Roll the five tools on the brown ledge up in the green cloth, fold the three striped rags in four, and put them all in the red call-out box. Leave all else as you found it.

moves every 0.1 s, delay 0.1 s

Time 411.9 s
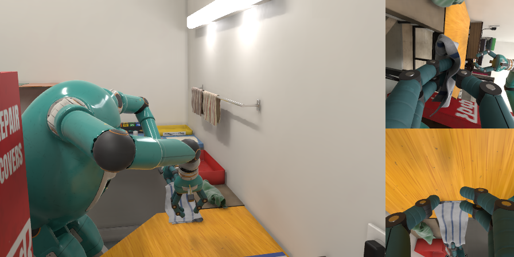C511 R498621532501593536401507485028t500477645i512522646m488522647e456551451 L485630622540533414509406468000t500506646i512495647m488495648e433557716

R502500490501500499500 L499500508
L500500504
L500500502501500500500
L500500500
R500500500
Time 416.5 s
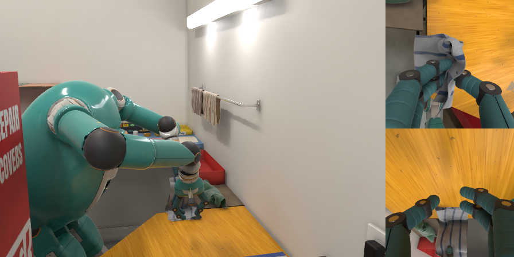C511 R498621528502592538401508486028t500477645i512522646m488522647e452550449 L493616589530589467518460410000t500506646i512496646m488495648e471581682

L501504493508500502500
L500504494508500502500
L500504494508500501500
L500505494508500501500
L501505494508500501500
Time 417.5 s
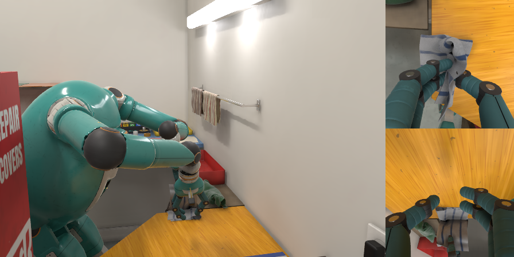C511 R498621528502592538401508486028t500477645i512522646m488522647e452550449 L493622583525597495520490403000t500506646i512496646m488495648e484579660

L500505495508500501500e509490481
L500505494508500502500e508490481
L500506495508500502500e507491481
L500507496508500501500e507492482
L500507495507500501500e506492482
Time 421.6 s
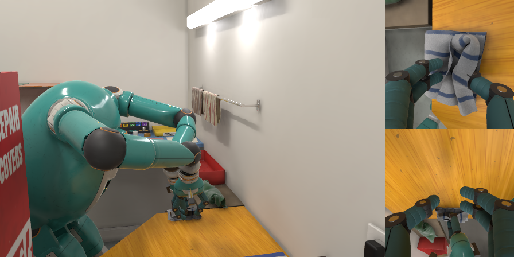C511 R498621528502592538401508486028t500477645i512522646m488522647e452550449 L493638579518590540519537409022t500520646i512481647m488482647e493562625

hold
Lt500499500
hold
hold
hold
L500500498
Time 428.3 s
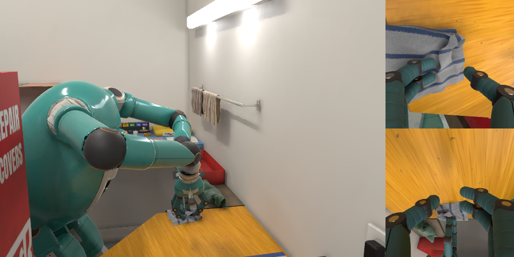C511 R498621528502592538401508486028t500477645i512522646m488522647e452550449 L495635576508590457516456412040t500529646i512472647m488472646e482570674

hold
hold
L500500500
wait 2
L499500502
L499500505
L499500506
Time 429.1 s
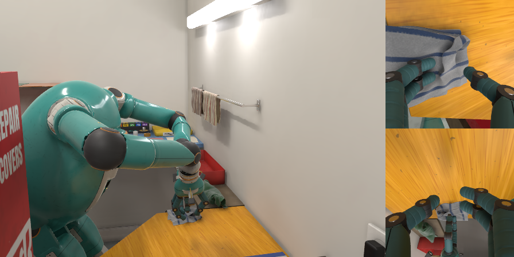C511 R498621528502592538401508486028t500477645i512522646m488522647e452550449 L495637576508590457516456412040t500529646i512472647m488472646e481571674

L499499506
L499499506e499495505
L499500506e499495505
L499500506
L499500506
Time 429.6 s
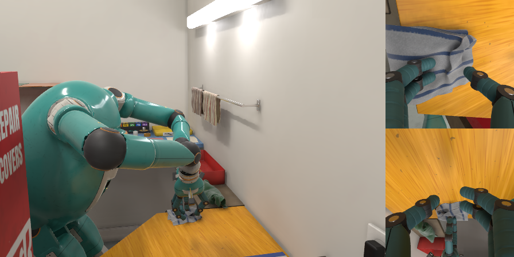C511 R498621528502592538401508486028t500477645i512522646m488522647e452550449 L494636579508590457516456412040t500529646i512472647m488472646e480570677

L499500505
L499500505
L499500506
L500500506500501500500
hold
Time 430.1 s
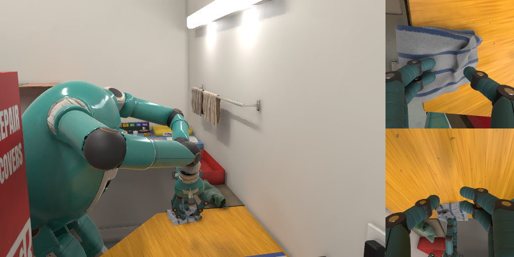C511 R498621528502592538401508486028t500477645i512522646m488522647e452550449 L494636582508590457516456412040t500529646i512472647m488472646e479569680

L500500501500500500500
hold
hold
L500498497
L500497493
L500497490
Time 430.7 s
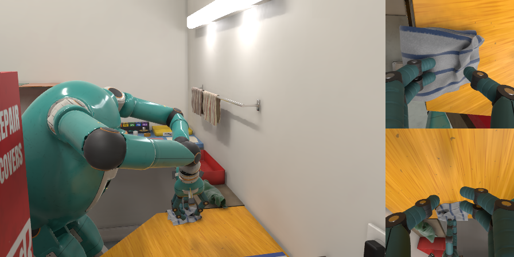C511 R498621528502592538401508486028t500477645i512522646m488522647e452550449 L494636583508590457515456411040t500529646i512472647m488472646e479569680

L501499489
L502500489
L502500490
L501501492
L501503493
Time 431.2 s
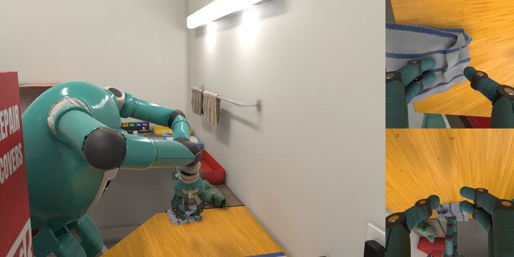C511 R498621528502592538401508486028t500477645i512522646m488522647e452550449 L494635577508590457515456411040t500529646i512472647m488472646e481570675

L501503496
hold
hold
L499500500
L499501500
hold
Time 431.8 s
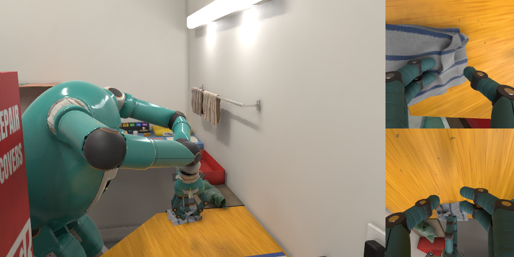C511 R498621528502592538401508486028t500477645i512522646m488522647e452550449 L495636576508590457515456412040t500529646i512472647m488472646e482571674

L500502499
L500502499
L500502500
hold
L500501500
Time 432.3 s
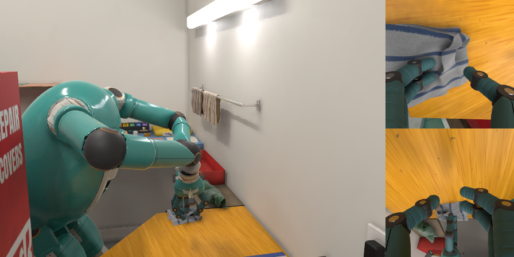C511 R498621528502592538401508486028t500477645i512522646m488522647e452550449 L495637575508590457516456412040t500529646i512472647m488472646e481572673

L500502500
hold
L500502500
L500500500
hold
hold
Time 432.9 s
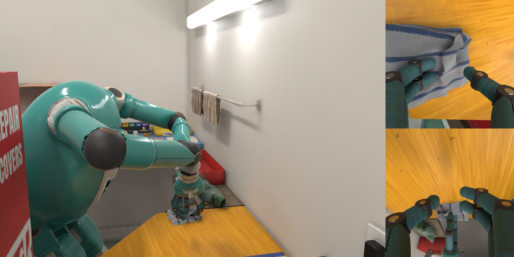C511 R498621528502592538401508486028t500477645i512522646m488522647e452550449 L495638575508590457515456411039t500529646i512473646m488472646e481572673

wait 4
L499500502
L499501504
L499501505
L499501506i500499501
L499501506i500498501
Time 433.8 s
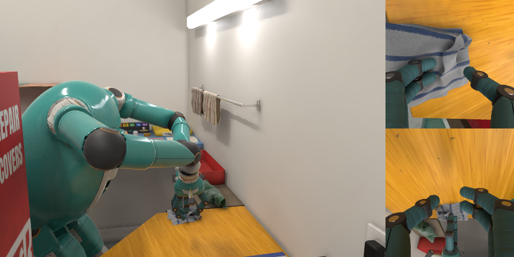C511 R498621528502592538401508486028t500477645i512522646m488522647e452550449 L494638577508590457515456412039t500529646i512473646m488472646e481572675

L499500506m500500501
L499501506
L499501505i500497500
L499501505
L499501506m500498500
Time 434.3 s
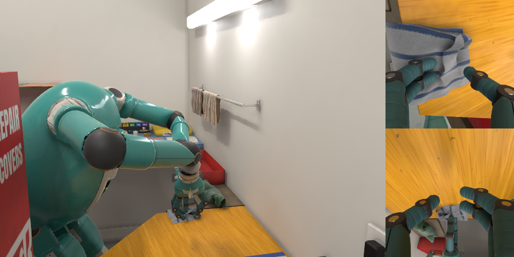C511 R498621528502592538401508486028t500477645i512522646m488522647e452550449 L494638580508590457515456411038t500529646i512473647m488473647e479571677

L499500506
L499500505i500496501
hold
hold
hold
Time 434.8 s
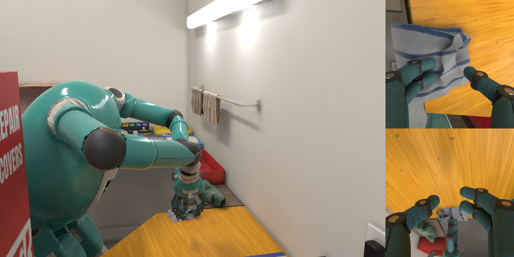C511 R498621528502592538401508486028t500477645i512522646m488522647e452550449 L493638582508590457515456411039t500529646i512472647m488472647e478570680

Lm500498501
hold
hold
Lm500498500
hold
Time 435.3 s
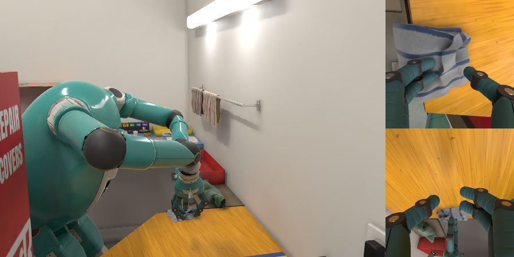C511 R498621528502592538401508486028t500477645i512522646m488522647e452550449 L493638582508590457515456411040t500529646i512472647m488472647e478570680

L501501496
L502501492
L502500490
L502501490
L502501490
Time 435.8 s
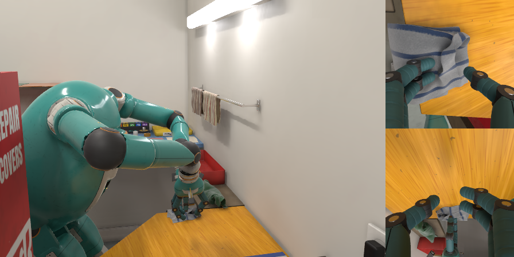C511 R498621528502592538401508486028t500477645i512522646m488522647e452550449 L494638580508590457516456411041t500529646i512471647m488471647e479571677

L502500490m500500501
L501500490i500499500m500501500
L501500490
L502500490
L502500491
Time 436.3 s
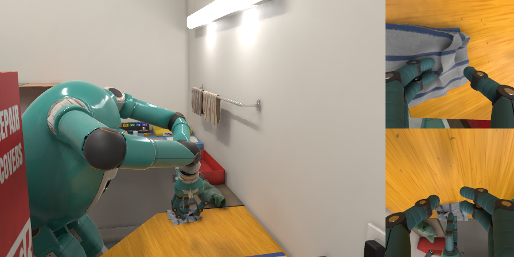C511 R498621528502592538401508486028t500477645i512522646m488522647e452550449 L494638575508590457516456411041t500529646i512471647m488471647e481573673

hold
L500500498i500500501
Li500501500
hold
Rt500498500i500502500m500502500
R500500501499500500500t500495500i500505500m500505500 L500496500
R500501504498500501500 L500489501
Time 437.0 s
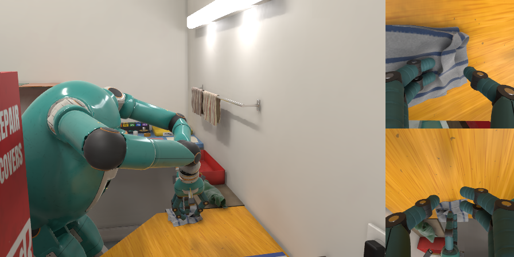C511 R498621528502592538401508486029t500476645i512523646m488522647e452550449 L495638573508590457516456411040t500529646i512471647m488472647e482573671

R499501508497499501500 L500485504499500500500
R499502510496499501500 L499485507498499500500
R499502513496499500500 L498487512495498499500
R499503515495498500500 L496490519491497498500
R499504518494498500500 L494493526490497497500
